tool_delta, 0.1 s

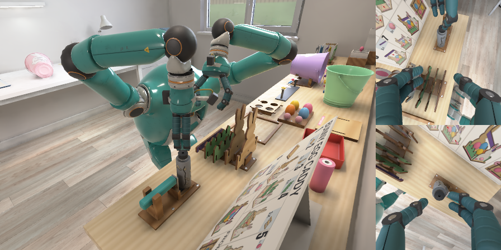R -17 302 448, 0 100 -1, -9 0 -100, 40, tips 0 -29 145, 12 28 147, -12 28 147. L 63 272 604, -20 86 -46, -90 3 44, 59, tips 0 39 145, 12 -37 146, -12 -37 146. Base. Camera 1261, -1 50 87, 100 3 0

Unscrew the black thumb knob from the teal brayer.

R499501504500500500498t500502500i500498500m500498500 L500500500500500500501t500500500i500500500m500500500 B500500500
